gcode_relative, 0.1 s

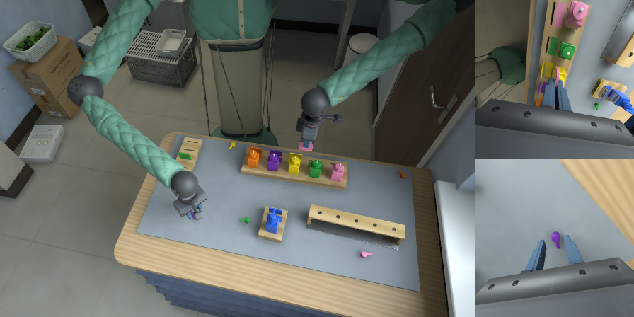R 833 -125 54, 0 0 -100, 67 -75 0, 36. L 626 286 196, 0 -1 -100, 98 -20 0, 4. Base. Camera 1351 106 1159, -56 -6 -82, -3 100 -5

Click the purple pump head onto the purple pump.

T2 G91 G1 X-1.7 Y27.7 Z-1.7 A0.0 B0.0 C0.0 S0.0
